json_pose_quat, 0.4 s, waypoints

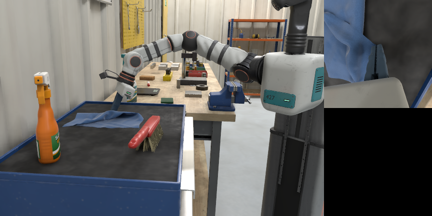R 500 -480 977, 38 -14 -91, -34 -94 0, 2. Camera 1052 485 1286, -62 -74 -26, -77 64 1
{"arm": {"position": [0.500, -0.480, 0.977], "rotation": [0.036, 0.964, -0.169, 0.203], "gripper": 0.002}}

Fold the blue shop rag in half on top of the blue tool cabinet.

{"arm": {"position": [0.501, -0.477, 0.986], "rotation": [0.033, 0.964, -0.167, 0.203], "gripper": 0.000}}
